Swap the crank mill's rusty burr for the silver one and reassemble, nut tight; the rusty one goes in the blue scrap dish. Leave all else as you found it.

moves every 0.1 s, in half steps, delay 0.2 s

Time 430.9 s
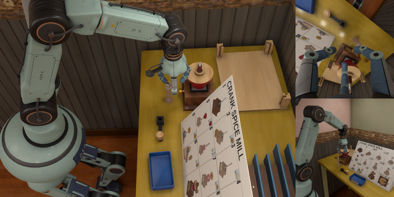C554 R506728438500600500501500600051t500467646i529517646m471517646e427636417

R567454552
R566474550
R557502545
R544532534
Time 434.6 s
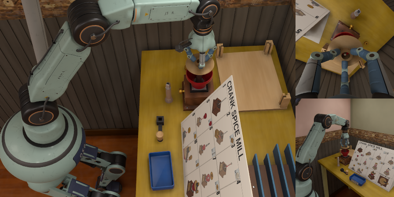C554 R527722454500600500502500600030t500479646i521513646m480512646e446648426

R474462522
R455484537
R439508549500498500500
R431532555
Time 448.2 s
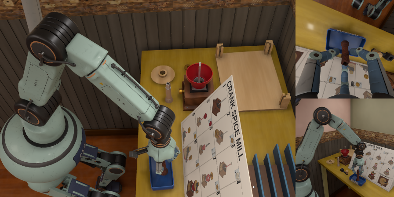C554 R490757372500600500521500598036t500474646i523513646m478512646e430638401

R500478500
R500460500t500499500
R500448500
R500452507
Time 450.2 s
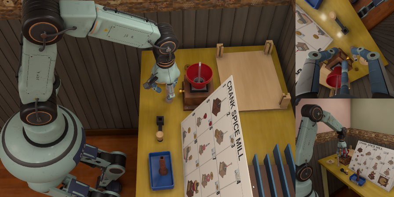C554 R497738435500600499469501595038t500473647i523514647m477513647e422634416

R504516545502492499500
R502516526500494500500
R501512512
R501506504
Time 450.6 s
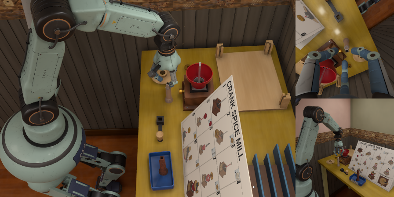C554 R498741450500600500459501591038t500473647i523514647m477513647e428637421

hold
R500500500
hold
hold
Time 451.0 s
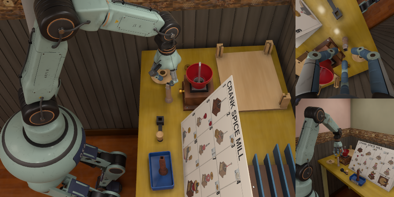C554 R498742451500600500458501591038t500473647i523514647m477513647e428637421

R497510500
R496522501
R497540502
R498550501
R500550500
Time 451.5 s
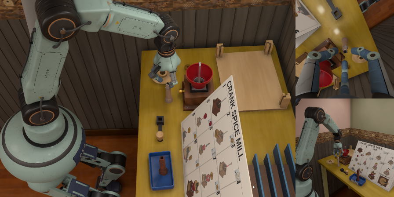C554 R498747451500600500458500591038t500473647i523514647m477513647e430638422

R499542498
R499528498
R500514500
R500506500
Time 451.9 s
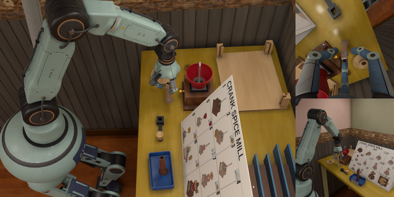C554 R498756451500600500458500591038t500473647i523514647m477513647e434640423

hold
R500502500
hold
hold
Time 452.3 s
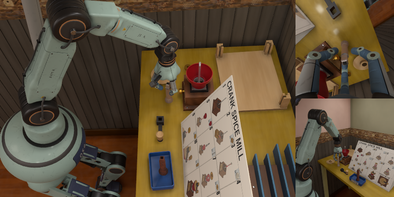C554 R498757451500600500458500591038t500473647i523514647m477513647e435641423

hold
Rt500506500i495497500m505497500
hold
Rt500506500i495497500m505497500
Rt500506500i495497500m505497500
Rt500506500i495497500m505497500
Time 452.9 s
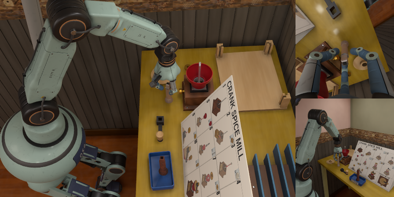C554 R498757451500600500458500591028t500478647i519511647m481511647e435641423

Rt500506500i495497500m505497500
Rt500506500i495497500m505497500
Rt500500499i495497499m501500499
Rt500504498i495497497m506497497
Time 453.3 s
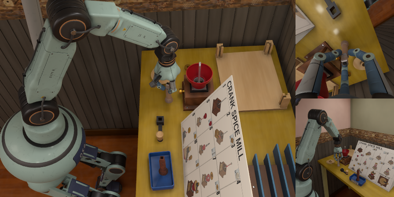C554 R498757451500600500458500591017t500484647i514509647m485509648e435641423

Rt500510495i489493493m512493493
Rt500511495i488493493m514492493
hold
R500494500
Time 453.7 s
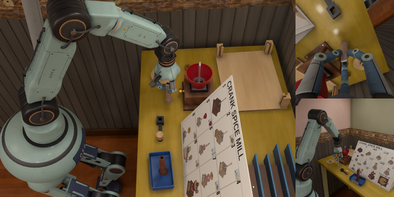C554 R498757451500600500458500591015t500485647i513507647m486508647e435641423

R500482500
R500464500500498500500
R500442500500494500500
R506420501501492502500t500511495i486494493m514490492
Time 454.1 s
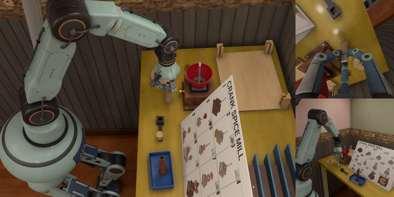C554 R498756451500600500458500591014t500485647i513507647m486508647e434640423

R511404502501488502500t500512494i485493491m515489490
R517400502500484500500t500513493i483492490m517489489
R525400503500484500500
R534402505500484500500
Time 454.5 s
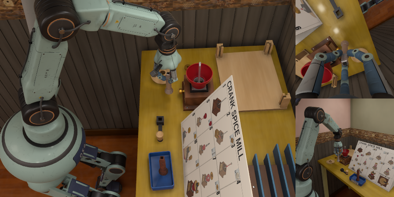C554 R499739451500600500453500588014t500485647i513507647m486508647e428637421

R542406506500482500500m517489490
R550412507500480500500
R560418507500482500500
R566432507500484500500
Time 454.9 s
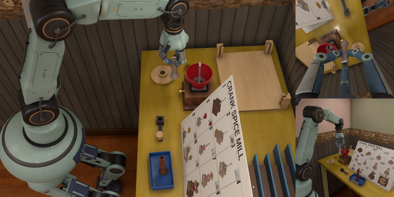C554 R506717452500600500442500581014t500485646i512507646m486508647e427636420

R569450508500486500500
R563474507500490500500
R550500507500494500500
R531516504502496499500
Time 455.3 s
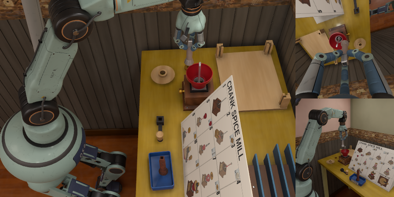C554 R522702453499600500431500572014t500486646i512507646m486508647e441645426

R514516502
R504510499499498498500
R500504500
hold
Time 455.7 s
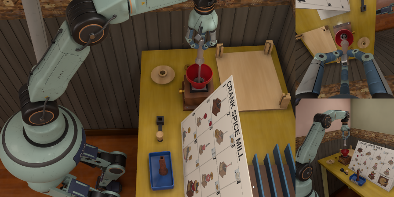C554 R528705454500600500429500571014t500486646i512507646m486508647e445648427

hold
hold
R500500500
hold
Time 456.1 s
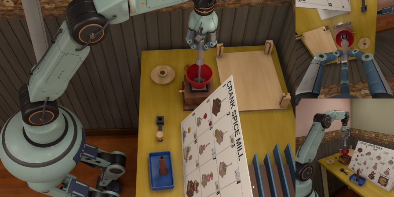C554 R528705454500600500429500570014t500486646i512507646m486508647e445648427

hold
hold
R500502500
R500506500
R500508500
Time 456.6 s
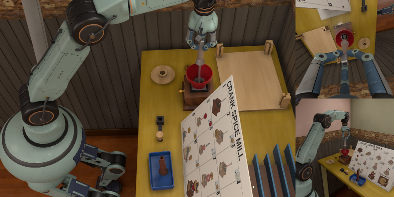C554 R528706454500600500429500570014t500486646i512507646m486508647e445648427

R500506500
R500506500
R500506500
hold
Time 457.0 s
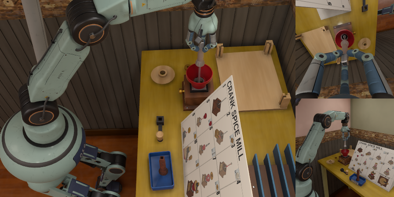C554 R528707454500600500429500570014t500486646i512507646m486508647e445648427

hold
R500498500
hold
R500500500
R500510500
R499520498
R499534498t500512494i483493491m517488489
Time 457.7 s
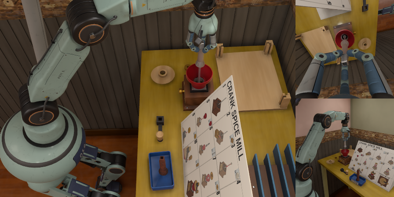C554 R528708454500600500429500570014t500486646i512507646m486508647e445648427

R499544498
R500548500
R500550500
R499550498
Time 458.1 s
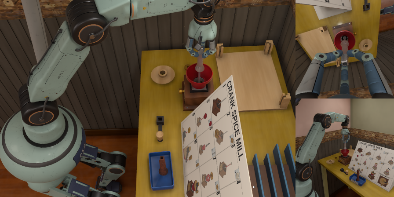C554 R528716454500600500429500570014t500485646i512508646m486507647e445648427

R499548498
R500540500
R500532500m519490489
R500522500
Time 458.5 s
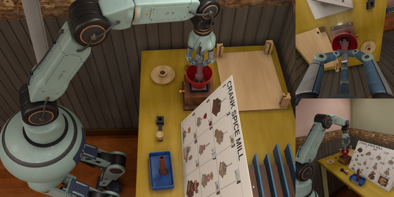C554 R528728454500600500429500570014t500485646i512508646m485507647e447649427

R500514500
R500506500t499512494i484491490
hold
hold
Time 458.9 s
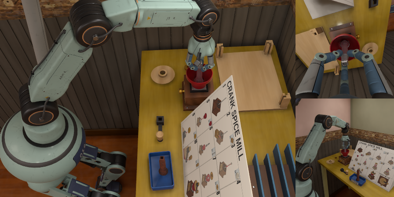C554 R528733454500600500429500570014t500486646i512508647m486507647e447650427

R500506500
R500516500
R500518500
R500516500
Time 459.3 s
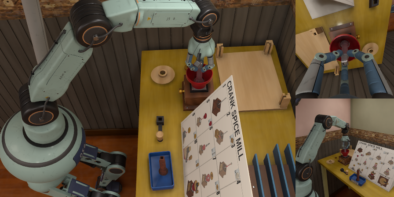C554 R528734454500600500429500570014t500486646i512508646m486508647e448650427

R500514500
R500510500
hold
hold
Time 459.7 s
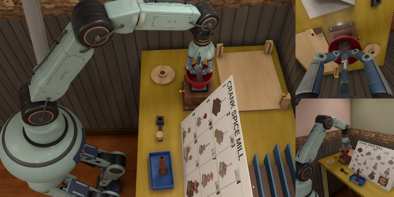C554 R528738454500600500429500570014t500486646i512508646m486508647e448651427

R500506500t500506497i492495496m510495495
Rt500499500i499500500m501500500
Rt500498500i502501500m498501500
Rt500496500i503502500m496502500
Rt500490500i509505500m491505500
Rt500483500i517510499m485509499
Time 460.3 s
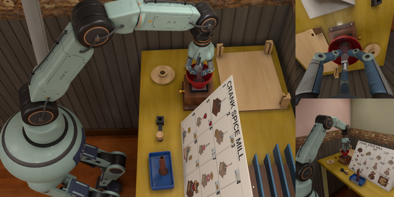C554 R528738454500600500429500570019t500483646i515509647m484509647e449651427

Rt500487500i513507500m489507500
hold
hold
hold
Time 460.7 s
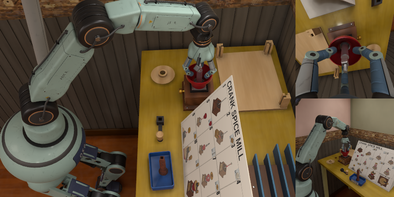C554 R528738454500600500429500570050t500467646i529517646m471516647e449651427

R500494500
R500482500
R500464500
R500442500
R498428501
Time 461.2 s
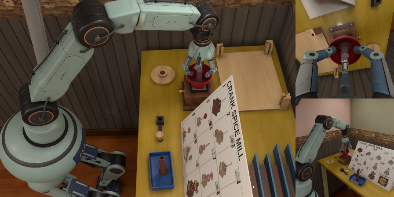C554 R528736454500600500429500570051t500467646i529517647m471517647e448650427

R497424502
R489436508
R475458519
R460490533
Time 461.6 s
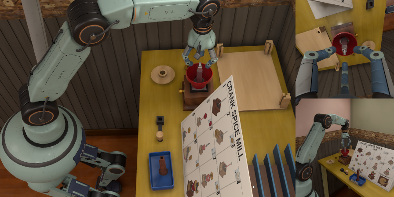C554 R527720454500600500429500570051t500467646i529517647m471517647e444648427

R446520544
R438544550
R436560551
R439572549
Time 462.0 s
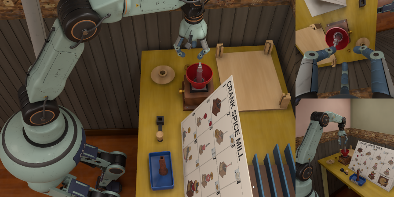C554 R517720462500600500429501570051t500467646i529517647m471517647e438643428

R442578546
R446582544500502500500
R449584542
R452584536
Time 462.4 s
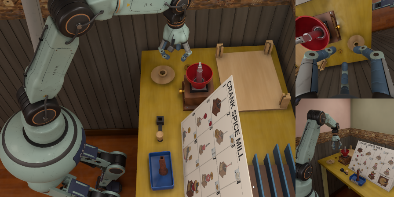C554 R504736473500600499429501570051t500467646i529517647m471517647e435642431

R460582530
R471574522
R482560516
R489544508
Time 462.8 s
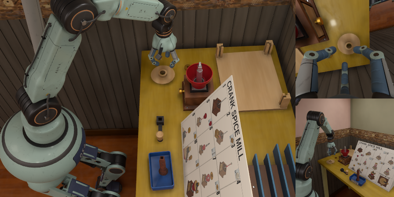C554 R495755481500600499429501571051t500467646i529517647m471517647e438645436

R495528504
R498514501
R500506500
hold
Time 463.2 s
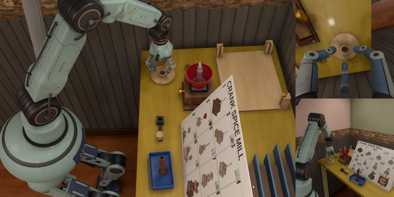C554 R493763483500600500429500571051t500467646i529517647m471517647e440648439

hold
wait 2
R500510500
R498520501
R498528501
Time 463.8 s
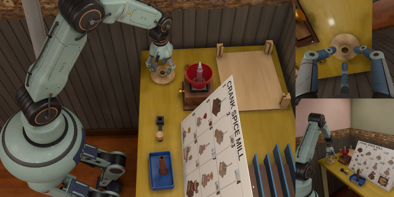C554 R493764483500600500429500571051t500467646i529517647m471517647e440648439

R500532500
R500524500
R500514500
hold
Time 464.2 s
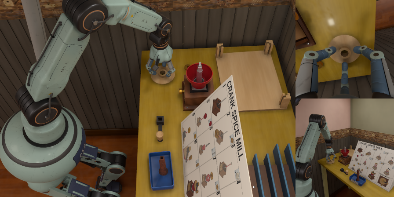C554 R492770483500600500429500571051t500467646i529517647m471517647e443650441

R500502500
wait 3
Rt500505500i496498500m505497500
hold
Rt500505500i496497500m505497500
